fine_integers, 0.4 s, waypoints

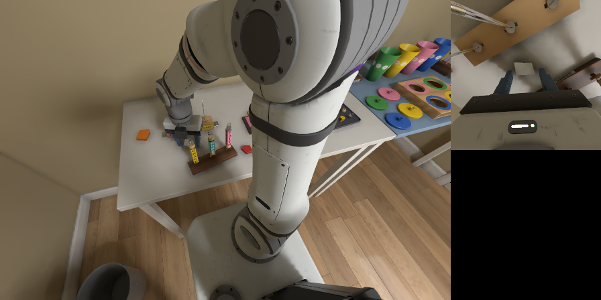R 395 136 24, 0 0 -100, -39 -92 0, 57. Camera -7 128 527, 54 -18 -82, -31 -95 0
39468,13556,2415,30765,-6292,-1,5700

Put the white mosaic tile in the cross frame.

39485,13571,2004,30778,-6287,24,3600
